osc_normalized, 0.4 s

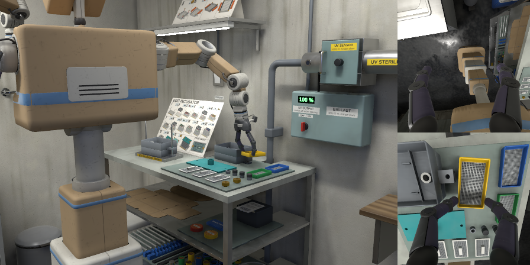R -22 -689 82, -1 -17 -99, -100 4 0, 51, tips 0 -19 147, 0 49 147. L 430 123 398, 1 0 -100, -1 -100 0, 126, tips 0 75 146, 0 -74 147. Base. Camera -1223 432 458, 80 -58 -18, -59 -81 -1

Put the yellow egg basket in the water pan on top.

[0.299, 0.153, 0.294, -0.019, -0.001, -0.274, 0.43, 0.000, 0.000, 0.000, 0.000, 0.000, 0.000, 0.002, 0.001, -0.001, 0.000, 0.000, 0.000, -1.00, 0.000, 0.000, 0.000, 0.000, 0.000, 0.000, 0.000, 0.000, 0.000]
